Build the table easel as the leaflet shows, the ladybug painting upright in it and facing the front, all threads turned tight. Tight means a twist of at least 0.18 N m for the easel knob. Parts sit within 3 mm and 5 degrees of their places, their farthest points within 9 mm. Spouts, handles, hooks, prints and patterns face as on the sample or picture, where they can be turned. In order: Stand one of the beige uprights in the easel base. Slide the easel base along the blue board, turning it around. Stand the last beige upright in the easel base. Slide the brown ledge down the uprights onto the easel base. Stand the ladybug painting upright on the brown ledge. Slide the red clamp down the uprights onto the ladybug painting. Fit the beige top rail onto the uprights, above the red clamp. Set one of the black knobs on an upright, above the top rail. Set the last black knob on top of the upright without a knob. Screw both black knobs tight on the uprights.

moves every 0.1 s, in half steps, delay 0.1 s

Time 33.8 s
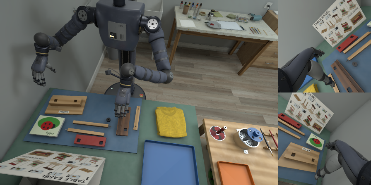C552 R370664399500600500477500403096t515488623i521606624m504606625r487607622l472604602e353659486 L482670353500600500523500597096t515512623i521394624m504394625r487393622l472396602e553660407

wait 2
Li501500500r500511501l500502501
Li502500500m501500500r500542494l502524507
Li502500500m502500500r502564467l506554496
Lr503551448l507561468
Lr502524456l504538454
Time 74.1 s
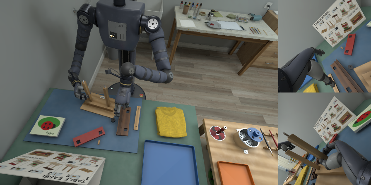C552 R422699393594501467467503406014t519534624i524563625m509563625r490543556l478542551e385684510 L482669354500600500523500597096t515512623i523394624m506394625r490460566l479461559e553660407

hold
hold
R499514503
R499510503t499536482m496481491
hold
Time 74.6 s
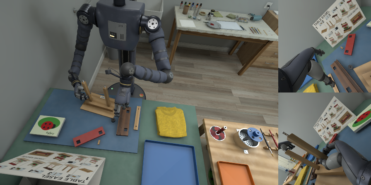C552 R422699393594501467467503406014t521534624i524563625m509563625r490543556l478542551e385684510 L482670354500600500523500597096t515512623i523394624m506394625r490460566l479461559e553660407

hold
hold
L497500499
L487498498502498504500e496494493
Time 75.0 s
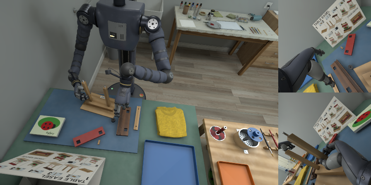C552 R422699393594502467467503406014t521534624i523563625m505563626r490543556l478542551e385684510 L482670354500600500523500597096t515512623i523394624m506394625r490460566l479461559e553660407

L473496496506494506500e490482481
L456494494509490509500e481468469
L443490495512484509500e475456461
L437486493513480511500e469444455
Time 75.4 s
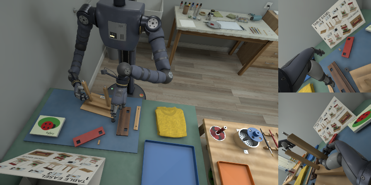C552 R422699393594502467467503406014t520534624i523563625m505563626r490543556l478542551e385684510 L475668353495600505518496598096t515512623i523394624m506394625r490460566l479461559e551656403

L438484490513474511500e468432454
L444480485512468509500e468422454
L453478480509462509500e466416457
L464476476506458506500e469416464
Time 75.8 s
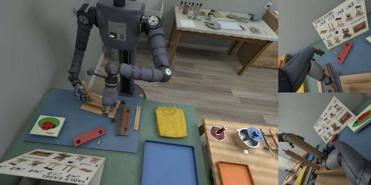C552 R422699393594501467467503406014t521534624i523563625m505563626r490543556l478542551e385684510 L462664351486598511497488599096t515512623i523394624m506394625r490460566l479461559e543642393

L477476474505458504500e471418472
L488476470502462504500e478426480
L496478472499468503500e483436486
L499482478497474504500e489458492
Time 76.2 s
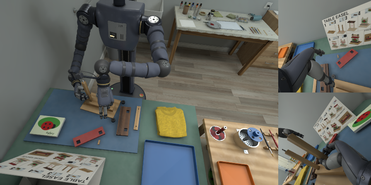C552 R422699393594501467467503406014t521534624i523563625m505563626r490543556l478542551e385684510 L458659345479598508467486593096t515512623i523394624m506394625r490460566l479461559e537622386

L500488487498484501500e494476497
Rt498536482 L499496494500494500500e497492499
L499500498e500498500
hold
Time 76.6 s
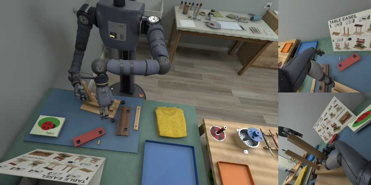C552 R422699394594502467467503406014t520534624i523563625m505563626r490543556l478542551e385684510 L458657343478597505460486591096t515512623i523394624m506394625r490460566l479461559e536619386

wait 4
L498502496
hold
hold
hold
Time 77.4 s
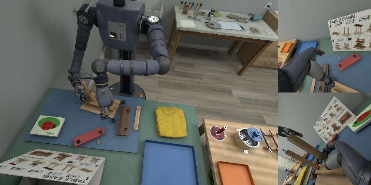C552 R422699394594501467467503406014t520534624i523563625m505563626r490543556l478542551e385684510 L458657343478597506460486591096t515512623i523394624m506394625r490460566l479461559e535619386

L500506500500498500500
L503524501504492500500
L510554501511478499500e491510500
L520588503516462496500e484512500
L532616508519446492500e478520501
